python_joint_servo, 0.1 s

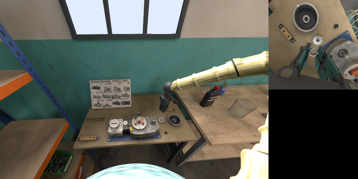R joints 132 44 26 119 -77 -50 16, 635 -299 959, 1 -1 -100, -60 80 -1, 24. Torso joints 713. Camera 137 -8 1575, 79 -6 -61, -7 -100 0
arm.servo_j([2.297, 0.775, 0.454, 2.075, -1.337, -0.880, 0.284])
arm.gripper.move(0.024)
torso.move(0.713)

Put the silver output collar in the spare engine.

arm.servo_j([2.301, 0.734, 0.469, 2.167, -1.375, -0.846, 0.327])
arm.gripper.move(0.001)
